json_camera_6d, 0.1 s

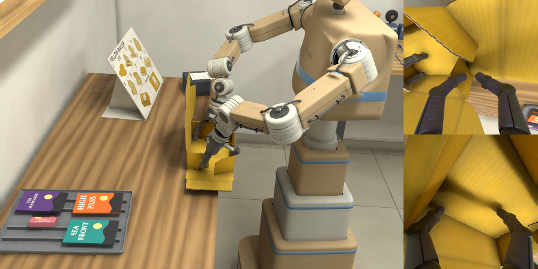R 12 38 2039, -28 91 29, 60 41 -69, 102, tips 0 -59 146, 0 59 146. L 5 93 1860, -35 59 73, -30 67 -69, 15, tips 0 17 146, 0 -15 146. Base. Camera 1048, 3 -87 -49
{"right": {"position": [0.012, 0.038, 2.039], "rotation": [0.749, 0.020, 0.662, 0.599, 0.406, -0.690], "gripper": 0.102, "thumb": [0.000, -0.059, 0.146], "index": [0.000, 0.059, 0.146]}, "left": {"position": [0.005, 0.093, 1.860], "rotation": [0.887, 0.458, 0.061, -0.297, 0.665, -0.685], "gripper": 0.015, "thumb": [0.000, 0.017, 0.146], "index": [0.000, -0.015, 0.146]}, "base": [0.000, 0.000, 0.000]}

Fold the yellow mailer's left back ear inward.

{"right": {"position": [0.014, 0.048, 2.045], "rotation": [0.745, 0.007, 0.667, 0.608, 0.404, -0.684], "gripper": 0.087, "thumb": [0.000, -0.050, 0.147], "index": [0.000, 0.052, 0.148]}, "left": {"position": [0.004, 0.082, 1.881], "rotation": [0.897, 0.427, 0.116, -0.232, 0.676, -0.699], "gripper": 0.016, "thumb": [0.000, 0.017, 0.146], "index": [0.000, -0.016, 0.147]}, "base": [0.000, 0.000, 0.000]}
